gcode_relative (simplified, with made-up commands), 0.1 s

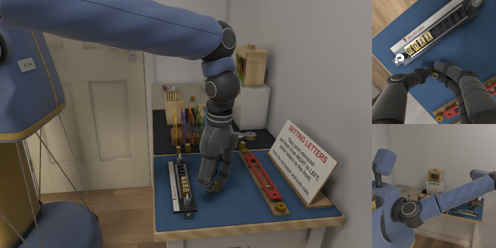R 821 -404 42, -4 5 -100, 46 89 3, 6, tips 0 -15 175, 15 9 176, -15 17 178. Base. Camera 793 -1012 481, -6 91 -41, 100 7 0

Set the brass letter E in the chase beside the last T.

G91 G1 X-7.8 Y4.4 Z12.6 A0.1 B-0.3 C-2.8 S0.0
